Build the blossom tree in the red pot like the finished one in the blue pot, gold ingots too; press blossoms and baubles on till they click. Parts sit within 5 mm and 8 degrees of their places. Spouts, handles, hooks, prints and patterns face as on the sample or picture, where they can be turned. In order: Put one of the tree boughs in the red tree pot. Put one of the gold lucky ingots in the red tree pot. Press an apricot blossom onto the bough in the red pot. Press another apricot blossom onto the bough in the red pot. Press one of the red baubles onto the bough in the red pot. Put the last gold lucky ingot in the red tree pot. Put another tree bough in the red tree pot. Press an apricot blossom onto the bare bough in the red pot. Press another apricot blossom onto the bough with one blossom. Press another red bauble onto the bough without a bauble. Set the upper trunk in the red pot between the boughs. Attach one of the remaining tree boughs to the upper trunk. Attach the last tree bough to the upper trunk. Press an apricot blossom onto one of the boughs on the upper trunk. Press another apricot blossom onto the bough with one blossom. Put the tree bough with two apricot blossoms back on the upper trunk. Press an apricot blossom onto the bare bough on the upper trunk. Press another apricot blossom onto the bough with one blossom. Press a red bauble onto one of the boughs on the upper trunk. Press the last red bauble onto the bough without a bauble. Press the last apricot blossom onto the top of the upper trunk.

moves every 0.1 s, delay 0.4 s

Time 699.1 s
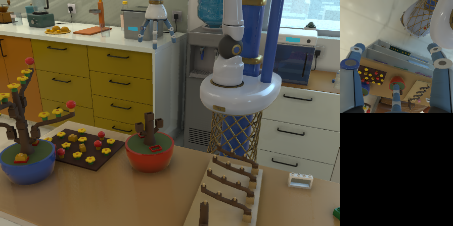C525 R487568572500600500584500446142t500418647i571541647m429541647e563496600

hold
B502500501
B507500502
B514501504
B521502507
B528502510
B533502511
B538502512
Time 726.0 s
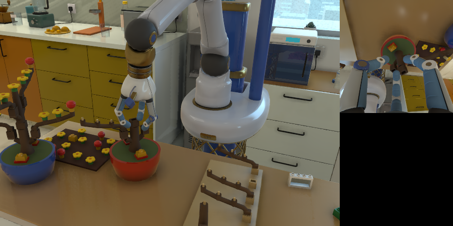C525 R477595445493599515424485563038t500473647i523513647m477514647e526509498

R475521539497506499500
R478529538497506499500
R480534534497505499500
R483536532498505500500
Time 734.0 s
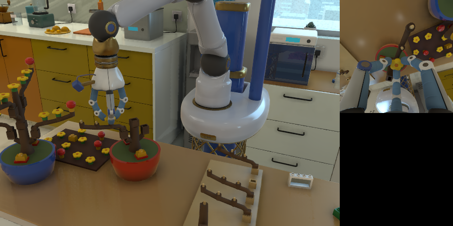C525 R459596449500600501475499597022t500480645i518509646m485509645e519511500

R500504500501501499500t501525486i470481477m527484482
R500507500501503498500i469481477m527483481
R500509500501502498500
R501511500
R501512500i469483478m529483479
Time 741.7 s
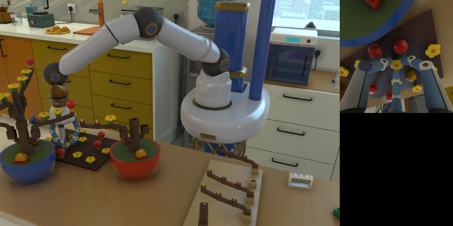C525 R412639485500600501482499598023t500481645i517509645m483510646e482539501

R504484502500498499500
R507479502500496499500
R514471500500494499500
R521465498500492499500
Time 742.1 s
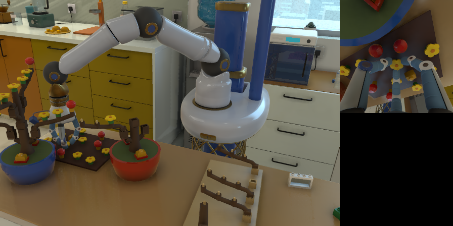C525 R412638485500600501482499598023t500481645i517510645m483510646e483538501

R526461494501490499500
R529461489501490498500
R531462484501491498500
R532463482501491498500
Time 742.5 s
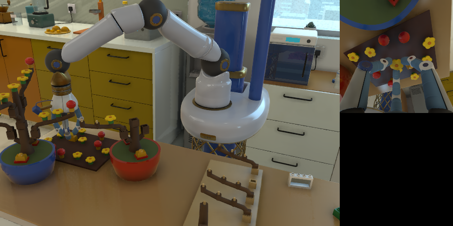C525 R416627485501600501475499597023t500481645i517510645m483510646e486532503

R533464480501492498500
R532465478500493498500
R532466476500494498500
R530468473500494498500i476488486
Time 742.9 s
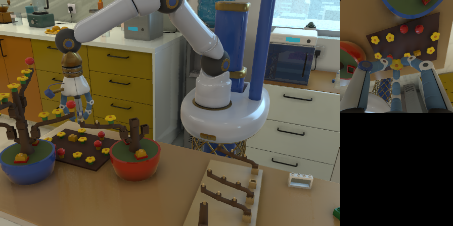C525 R429610480502600502461499592023t500481645i517510645m483510646e498520505

R527472468500495498500
R522477463500496499500
R513485459500497499500
R504493459500498499500
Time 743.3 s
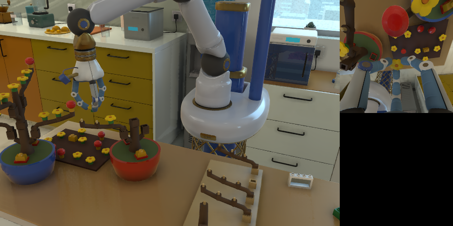C525 R443595470503600502452500587023t500481645i517510645m483510646e509512506

R498499465500498499500
R496502474
R497504485
R498506494
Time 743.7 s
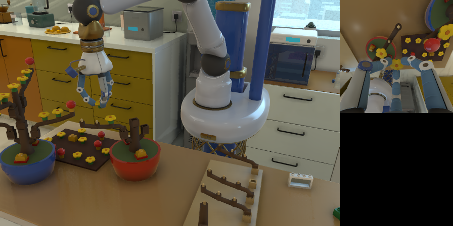C525 R451587454504600503447500585023t500481645i517510645m483510646e513512502

R500504499
hold
hold
hold
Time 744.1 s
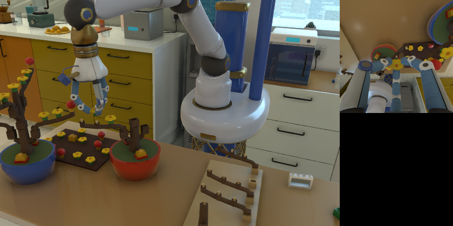C525 R450588444505600503445500584023t500481645i517510645m483510646e509518495

hold
R500503500501502500500t500522487i471485480m530484479
R500507499502503501500t500523487i470484479m531483478
R500507499501503501500t500523486m531483477
R500505500500501500500t500523487
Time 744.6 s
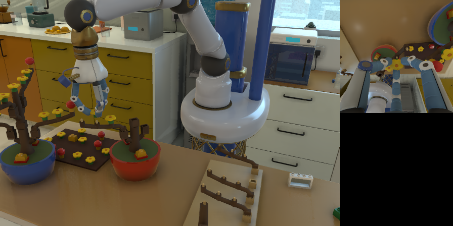C525 R450589444505600503445500584023t500481645i517510645m483510646e509518495

R500505500
R500507500
R501509500
R501509500
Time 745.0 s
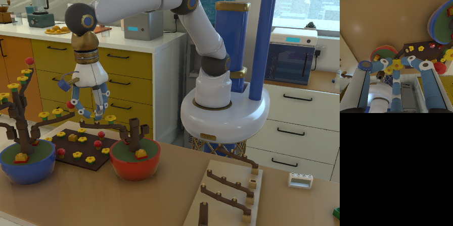C525 R450591444504600504449498586022t500482645i517510645m483510645e509519494

R500509500
R501510500i468485478m530483478
R501512501
R501513501t500523487i469483478m529482479
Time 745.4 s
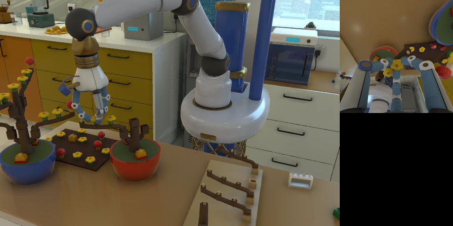C525 R450594444504600504448499586022t500482645i518510645m483510645e509520493

Re497501501
R500510499
R499504499
R500498500
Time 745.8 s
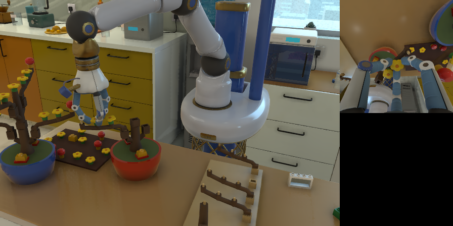C525 R450595444504600504448499586022t500483645i518510645m484510644e509520493

R499497500
hold
hold
hold
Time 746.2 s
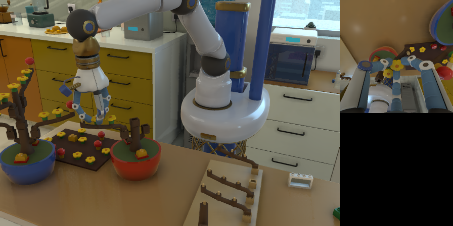C525 R450594444504600504448499586022t500482645i517509645m483510645e509519494

Rt500512494i484491491m517490491
Rt500501500i499500500m501500500
Rt500499500i501500500m499500500
Rt500499500i501501500m499501500
Rt500498499i501501499m499500499
Rt500498499i502501499m499501499
Ri502501500m498501500
Rt500499500i501501500
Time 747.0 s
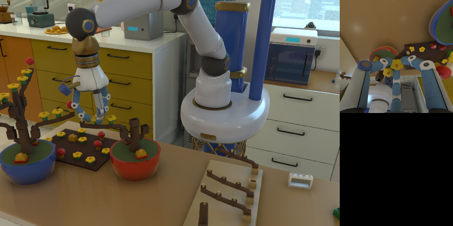C525 R450594444505600504448499586026t500480646i519510646m481511646e509519494

Rt500499500
Rt500497501i501501501
R500497500t500496501i502501501m498501500
R500493500m498501501
R500490503500499500500t500498501i502501501
R501488508500498500500
R503487518499495500500t500499501
R506489529499491501500
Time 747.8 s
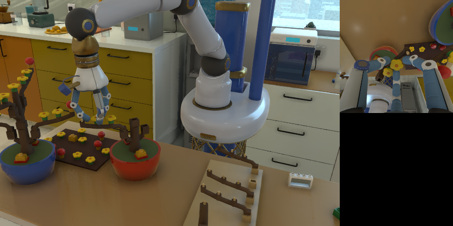C525 R450593444505600504448499586033t500476645i522512646m479513646e509519494

R505496536499488501500i500501500
R502506537499486500500
R497517535499485500500
R494527532499484501500
